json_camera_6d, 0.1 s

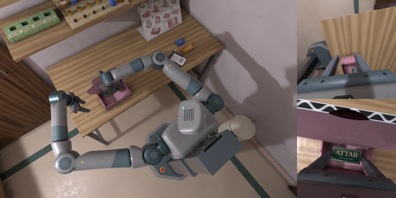R -279 -67 1231, -13 22 97, 82 -52 23, 114. L -434 53 1117, 20 24 95, -56 -77 31, 62. Base. Camera 1205, 1 -38 -92
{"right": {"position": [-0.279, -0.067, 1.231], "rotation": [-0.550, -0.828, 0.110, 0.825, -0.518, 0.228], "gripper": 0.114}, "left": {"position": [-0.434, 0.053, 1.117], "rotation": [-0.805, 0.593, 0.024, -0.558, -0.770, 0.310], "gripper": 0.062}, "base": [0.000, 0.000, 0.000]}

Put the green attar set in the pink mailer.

{"right": {"position": [-0.285, -0.054, 1.284], "rotation": [-0.554, -0.826, 0.107, 0.822, -0.523, 0.225], "gripper": 0.106}, "left": {"position": [-0.434, 0.053, 1.118], "rotation": [-0.805, 0.593, 0.023, -0.558, -0.770, 0.310], "gripper": 0.062}, "base": [0.000, 0.000, 0.000]}
